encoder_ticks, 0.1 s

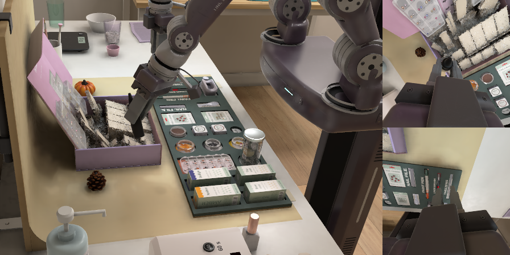R joints 13 12 34 96 0 38 -30, 417 -270 130, 0 0 -100, 30 -95 0, 20. L joints -12 30 13 102 3 9 -36, 540 87 125, 41 -9 -91, -66 -72 -22, 24. Torso joints 632. Base. Camera 694 1006 674, -26 -81 -52, -96 25 9
2192,2185,2431,3142,2043,2483,1709,20,1914,2394,2194,3214,2083,2155,1635,24,632,0,0,2048

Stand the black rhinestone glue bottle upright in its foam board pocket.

2192,2184,2431,3142,2043,2482,1709,20,1907,2369,2213,3247,2080,2105,1569,21,632,0,0,2048
